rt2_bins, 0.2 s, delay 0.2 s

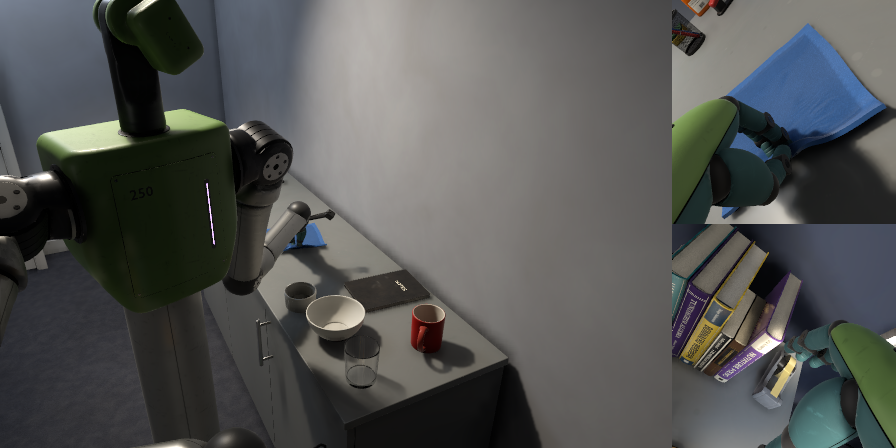R 614 -177 898, 0 0 -100, 94 -35 0, 96, tips 15 -12 123, 21 106 124, 4 106 125, -13 107 122, -28 104 102. L -296 593 745, -7 4 -100, 87 -49 -8, 0, tips 21 -63 113, 22 -75 128, 4 -78 125, -10 -34 63, -20 -35 59. Camera 846 -328 1552, -65 62 -44, 69 72 0

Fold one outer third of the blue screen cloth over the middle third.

0 128 128 128 128 128 128 0 128 128 128 128 128 128 128 128 128 128 128 128 128 128 128 127 129 130 123 119 128 255 128 128 128 128 128 128 128 128 128 128 128 128 128 128 128
